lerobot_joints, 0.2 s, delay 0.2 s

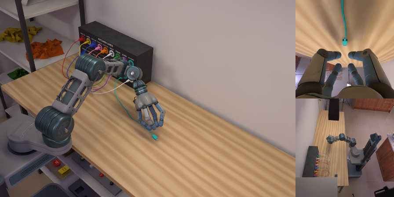R joints 68 -73 47 79 72 46 7, 507 -362 80, -18 -68 -71, 55 -67 50, 36, tips 0 -27 158, 27 0 158, 0 27 158, -28 0 158. Torso joints 570. Base. Camera -324 -940 1026, 63 48 -62, 64 -77 5
{"j1.pos": 68.2, "j2.pos": -73.4, "j3.pos": 47.0, "j4.pos": 78.9, "j5.pos": 71.5, "j6.pos": 46.0, "j7.pos": 7.3, "grip.pos": 22, "thumb_x.pos": 0.0, "thumb_y.pos": -27.4, "thumb_z.pos": 157.8, "index_x.pos": 27.2, "index_y.pos": 0.0, "index_z.pos": 157.6, "middle_x.pos": 0.0, "middle_y.pos": 27.4, "middle_z.pos": 157.8, "ring_x.pos": -27.5, "ring_y.pos": 0.0, "ring_z.pos": 157.8, "t1.pos": 570.5, "forward.pos": 0.0, "left.pos": 0.0, "turn_left.pos": 0.0}

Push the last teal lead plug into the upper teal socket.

{"j1.pos": 65.1, "j2.pos": -72.3, "j3.pos": 56.2, "j4.pos": 78.6, "j5.pos": 73.6, "j6.pos": 41.0, "j7.pos": 13.9, "grip.pos": 22, "thumb_x.pos": 0.0, "thumb_y.pos": -27.4, "thumb_z.pos": 157.8, "index_x.pos": 26.9, "index_y.pos": 0.0, "index_z.pos": 157.7, "middle_x.pos": 0.0, "middle_y.pos": 27.1, "middle_z.pos": 157.7, "ring_x.pos": -27.6, "ring_y.pos": 0.0, "ring_z.pos": 157.8, "t1.pos": 570.5, "forward.pos": 0.0, "left.pos": 0.0, "turn_left.pos": 0.0}
